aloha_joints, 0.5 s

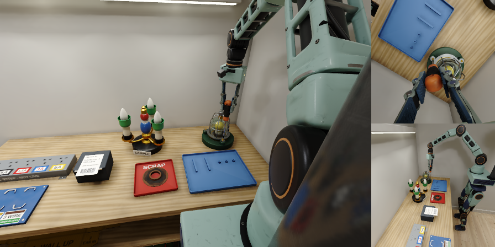R joints 21 43 16 80 -13 59 -143, 602 -112 244, 0 -1 -100, 64 77 0, 31. Torso joints 455. Base. Camera -87 187 580, 85 -13 -51, -14 -99 2
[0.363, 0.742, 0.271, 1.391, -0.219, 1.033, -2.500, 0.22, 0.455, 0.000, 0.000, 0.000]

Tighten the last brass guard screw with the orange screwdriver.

[0.342, 0.765, 0.238, 1.389, -0.201, 1.010, -2.386, 0.00, 0.455, 0.000, 0.000, 0.000]
